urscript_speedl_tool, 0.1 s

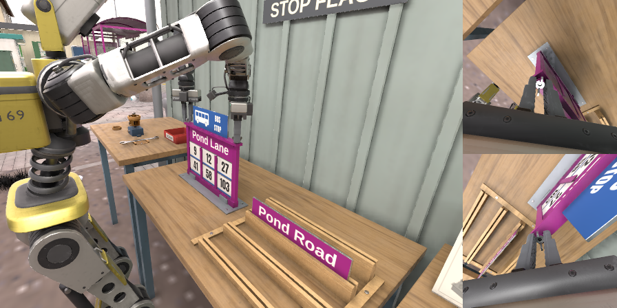R 24 226 760, 0 100 0, -2 0 100, 14. L -181 225 1034, 0 100 0, 98 -1 -20, 14. Base. Camera 493, 1 35 94, 100 -3 0

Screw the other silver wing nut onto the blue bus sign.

speedl(in_tool([0.002, 0.002, -0.003, -0.01, -0.01, 2.08]), a=5) # right
rq_move(254) # right
speedl(in_tool([0.000, 0.000, 0.000, 0.01, -0.01, 2.08]), a=5) # left
rq_move(255) # left
set_base([0.000, 0.000, 0.00])
